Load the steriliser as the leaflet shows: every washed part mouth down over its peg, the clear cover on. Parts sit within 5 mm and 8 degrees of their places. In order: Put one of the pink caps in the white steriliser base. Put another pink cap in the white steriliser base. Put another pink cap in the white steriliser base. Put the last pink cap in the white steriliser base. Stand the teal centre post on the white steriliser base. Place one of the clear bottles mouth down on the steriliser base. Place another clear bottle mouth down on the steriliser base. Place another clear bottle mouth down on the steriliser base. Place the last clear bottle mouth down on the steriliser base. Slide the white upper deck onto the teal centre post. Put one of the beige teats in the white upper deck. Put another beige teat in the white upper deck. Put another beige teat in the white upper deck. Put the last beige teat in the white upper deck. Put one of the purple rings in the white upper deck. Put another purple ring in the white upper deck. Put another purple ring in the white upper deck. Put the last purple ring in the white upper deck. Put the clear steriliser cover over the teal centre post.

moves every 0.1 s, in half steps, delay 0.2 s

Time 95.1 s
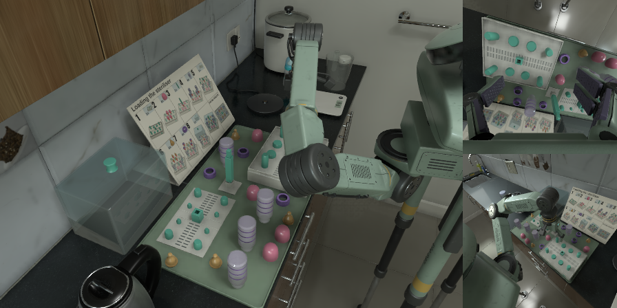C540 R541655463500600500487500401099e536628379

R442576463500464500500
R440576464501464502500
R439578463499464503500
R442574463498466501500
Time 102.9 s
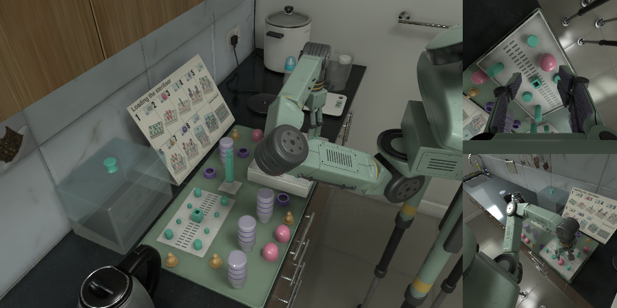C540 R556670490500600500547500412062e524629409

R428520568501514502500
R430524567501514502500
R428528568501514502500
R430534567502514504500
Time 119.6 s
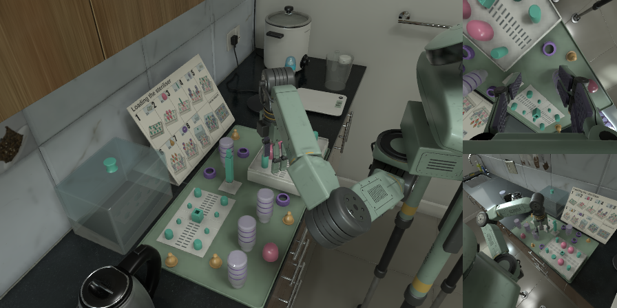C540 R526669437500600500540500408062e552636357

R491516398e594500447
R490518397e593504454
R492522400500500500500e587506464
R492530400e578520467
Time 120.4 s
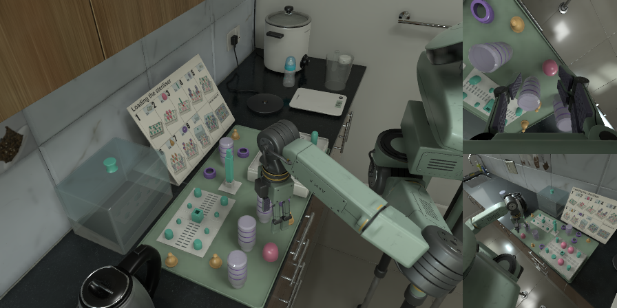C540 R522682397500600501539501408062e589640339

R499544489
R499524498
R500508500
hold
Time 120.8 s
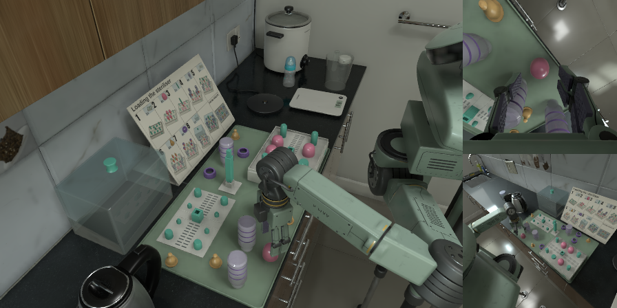C540 R522692393500600501539500408062e591646337

hold
R498512501
R498524501
R500534500
R500538500
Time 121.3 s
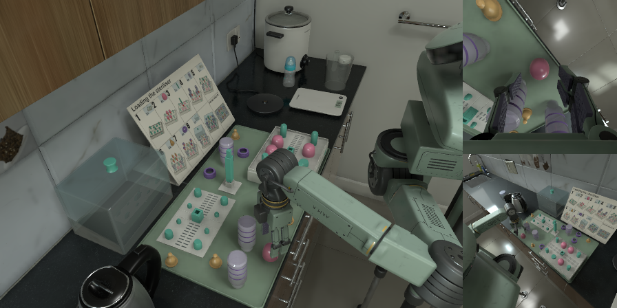C540 R522693393500600500540500408062e591647337

R500534500
R500524500
R501512502
hold
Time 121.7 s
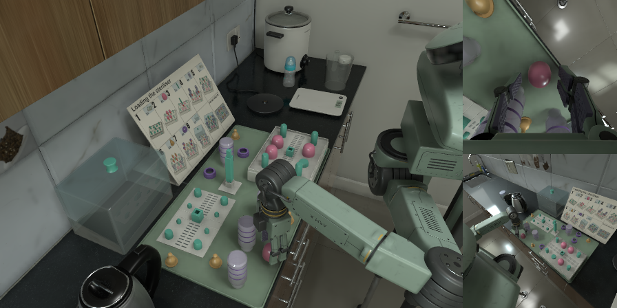C540 R522701393500600500539500408062e591651336

R500500500
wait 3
R500500500500500500473
hold
hold
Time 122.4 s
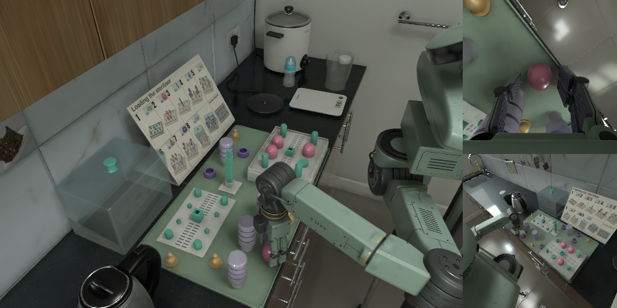C540 R522702393500600500540500408062e591651336

hold
hold
hold
hold
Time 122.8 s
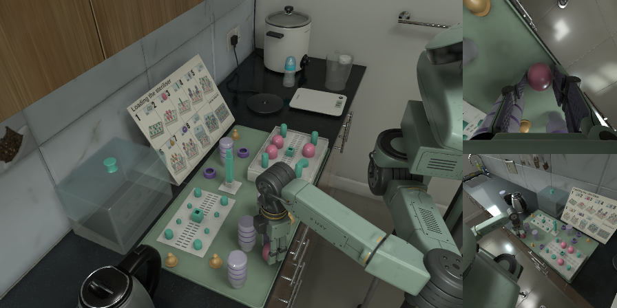C540 R522702393500600500540500408041e591651336

hold
R500488500
R500466500
R505442509
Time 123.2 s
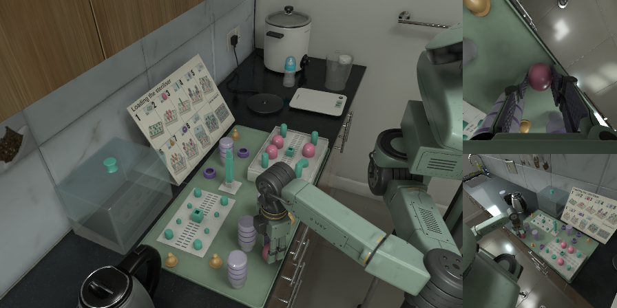C540 R522701393500600500540500408039e591651336

R510420522
R517414541499498498500e487440518
R525422559499494498500
R532438576500492500500
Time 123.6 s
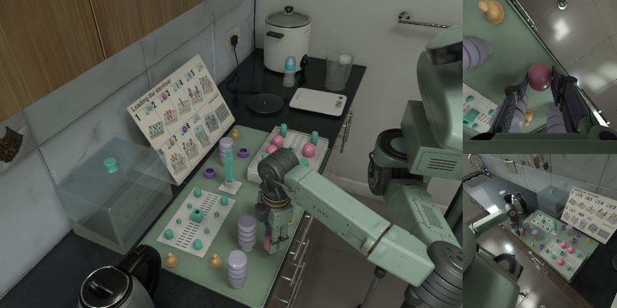C540 R524685398500600500540500408039e590641339

R537452589502492499500
R540466595502492499500e454462529
R541476598502490499500e438478529
R542482600502490499500e421492531
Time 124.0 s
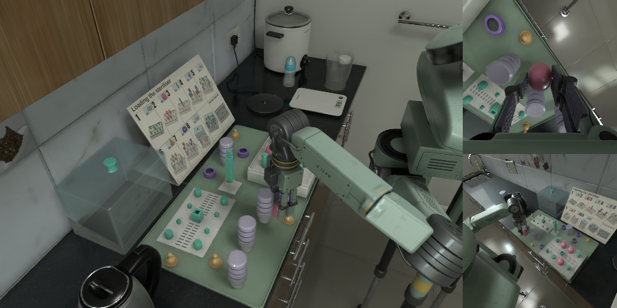C540 R531674416499600499546500411039e583630344

R543484602502490499500e410494539
R543484602502488499500e416480550
R542486600502488499500e420474559
R543488602502490499500e406486571
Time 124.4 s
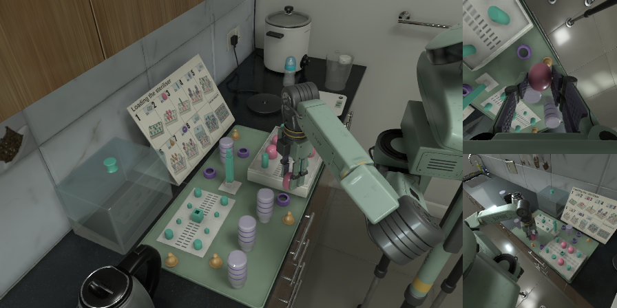C540 R541670437499600499553500415039e566626353

R542490603502492499500e395500584
R539498597504492498500e395512591
R537508589504492498500e409512592
R530530568502494499500e428522577
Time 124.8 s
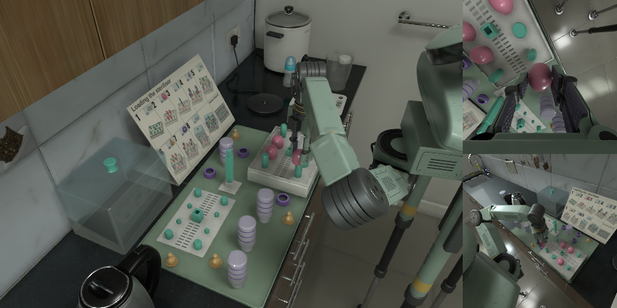C540 R550668459500600499559500419039e545625371

R522556549502494499500e450526554
R512566530e472522529
R505554513
R502534504
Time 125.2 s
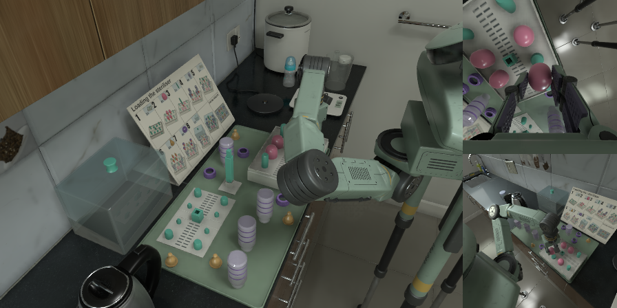C540 R555676470500600499562499421039e533628384

R500516500
hold
hold
hold
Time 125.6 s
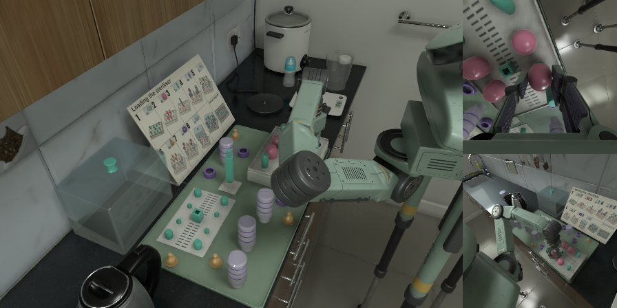C540 R555683471500600500562500421039e533630384

R500514500
R501526502
R501530502
R500526500
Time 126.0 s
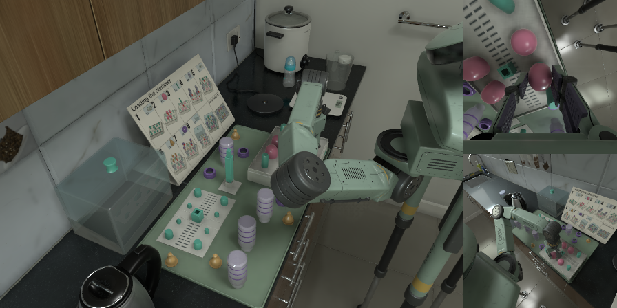C540 R555685471500600500562500421039e532631384

R500516500
hold
hold
hold
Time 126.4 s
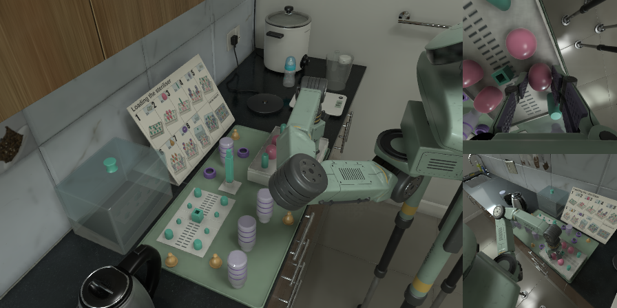C540 R555689471500600500562500421039e531632384

R499500498500500500515
hold
R500500500
hold
hold
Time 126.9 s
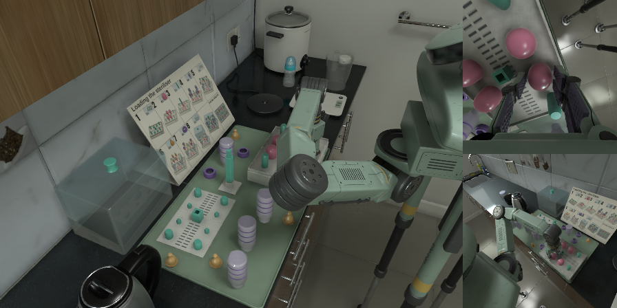C540 R555689471500600500562500421054e531632384

hold
R500488500
R500468500
R493442499500498500500
R482420496500494500500
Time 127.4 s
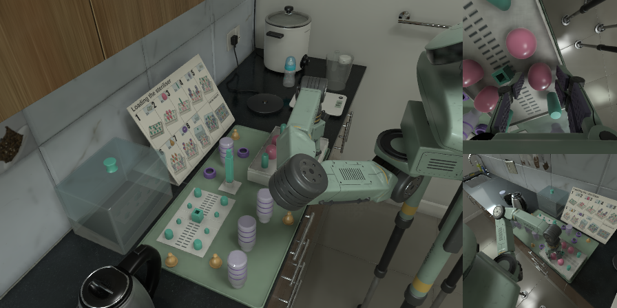C540 R555686471500600500562500421054e532631384

R464416492498490501500
R441420488498486501500
R419436485500480500500
R405454481500476500500
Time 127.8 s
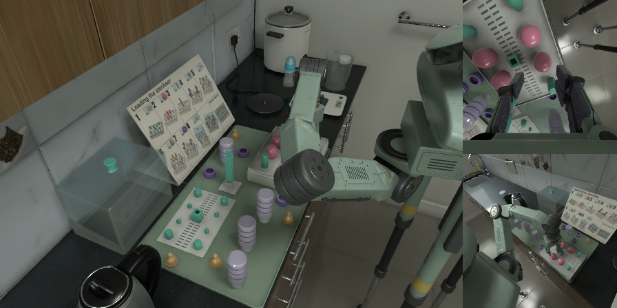C540 R549671470500600500566500425054e535627382

R397470478500474500500
R395480477498474501500
R390488477498474501500
R391496479499474503500e499498503
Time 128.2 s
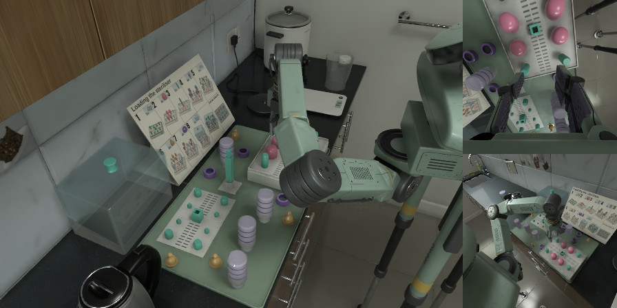C540 R529661466501600501578500437054e537627380

R397502481499476503500e497498506
R400504479499480503500
R415508482499484503500
R438512486499490503500
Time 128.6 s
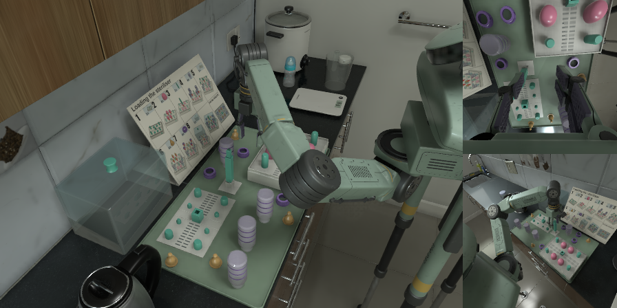C540 R506660462501600500588499453054e535627381

R464510492499496503500
R483506498
R496502500
hold
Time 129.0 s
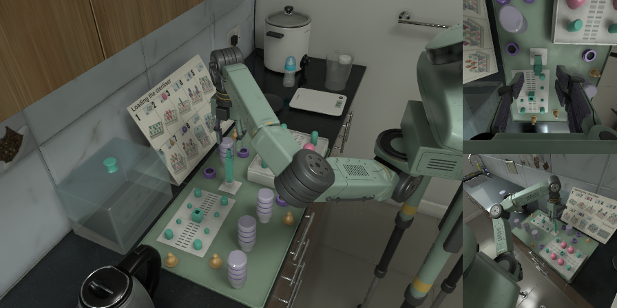C540 R495662459500600500591500458054e534629383

hold
R500514500500500500488
R500530500
R500544500
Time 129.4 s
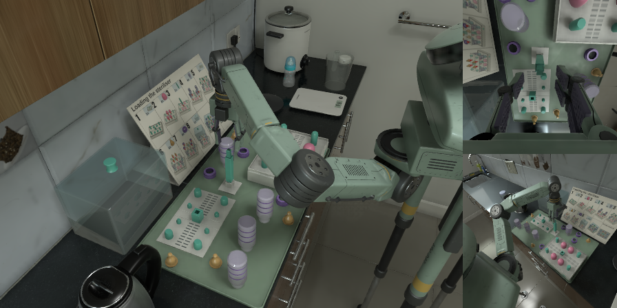C540 R495663459500600500591500458054e534629382

R500552500
R500554500
R500550500
R500540500
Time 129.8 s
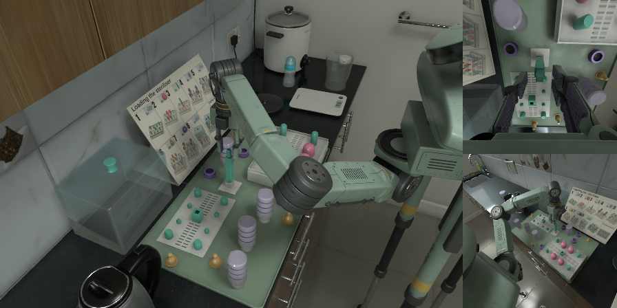C540 R495673459500600500591500458042e533634380

R500528500
R500514500
hold
hold
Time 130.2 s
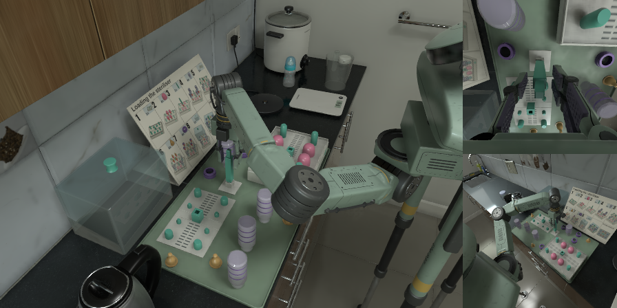C540 R495680459500600500591500458042e532637379

R500500500500500500468
hold
hold
hold
hold
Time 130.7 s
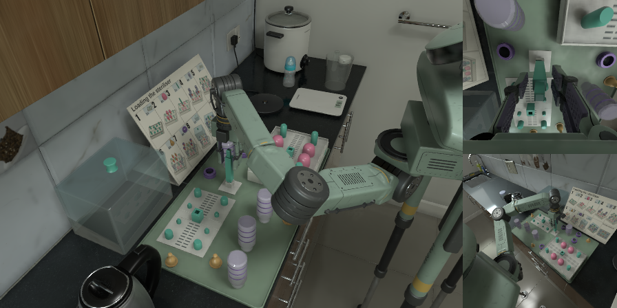C540 R495680459500600500591500458030e532637379

hold
hold
hold
R500496500
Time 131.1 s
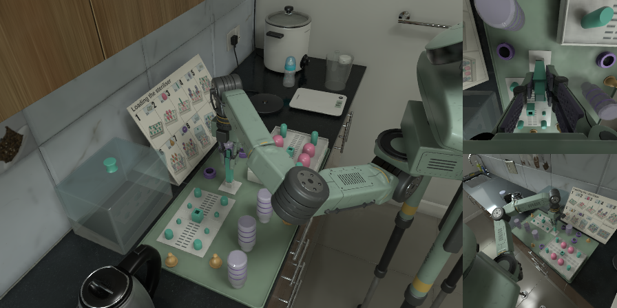C540 R495680459500600500591500458019e532637379

R500478500
R500456500
R505430502
R515412508
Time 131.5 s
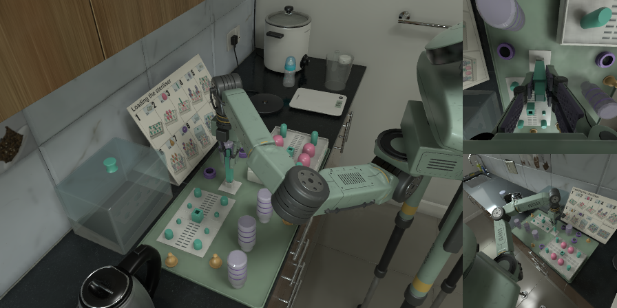C540 R495677459500600500591500458019e533635380

R536410517
R555418527
R572438536500502500500
R585458543
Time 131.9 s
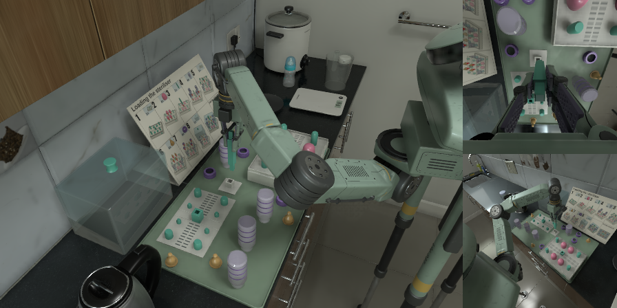C540 R502657463499600500591501458019e535625384

R593482545
R595500546e495492521
R593516545e481510524
R593526545501502497500
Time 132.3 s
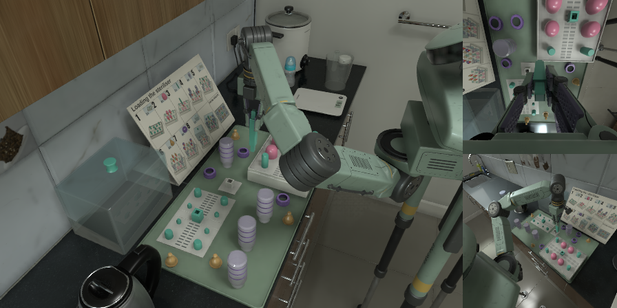C540 R519651471499600500590501457019e536620388

R589530543e479510532
R581528540e473518538
R560526531e479512532
R538522520
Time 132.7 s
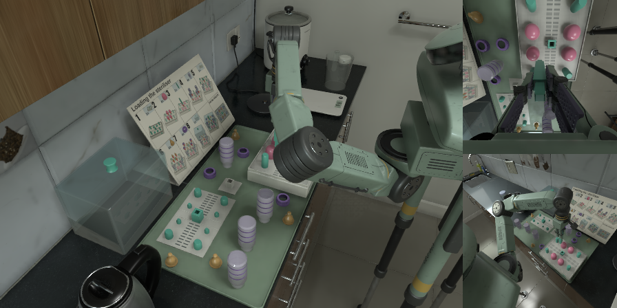C540 R538657480499600500590501457019e532622395

R521512509
hold
hold
hold
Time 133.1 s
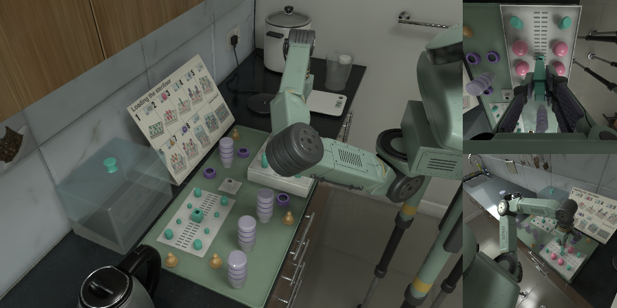C540 R546660484500600500590500456019e531622398

R500504500
R501508502
R499510503
R499510503
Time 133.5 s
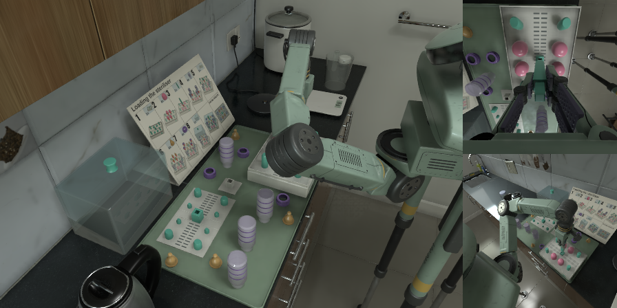C540 R546661484500600500590500457019e531622398

R500512500
R500512500
R500512500499500498500
R500512500
